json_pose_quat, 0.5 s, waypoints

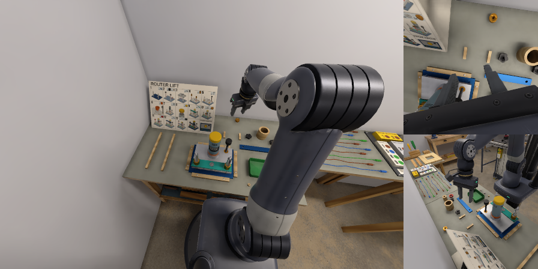R 557 59 229, 17 9 -98, 43 -90 -1, 50. Base. Head 9 52. Camera 15 165 707, 61 9 -79, 15 -99 0
{"arm": {"position": [0.557, 0.059, 0.229], "rotation": [0.025, -0.972, -0.217, -0.091], "gripper": 0.050}, "base": [0.000, 0.000, 0.000], "head": [0.150, 0.907]}

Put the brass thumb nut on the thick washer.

{"arm": {"position": [0.678, 0.024, 0.160], "rotation": [0.010, -0.991, -0.087, -0.100]}, "head": [0.148, 0.906]}
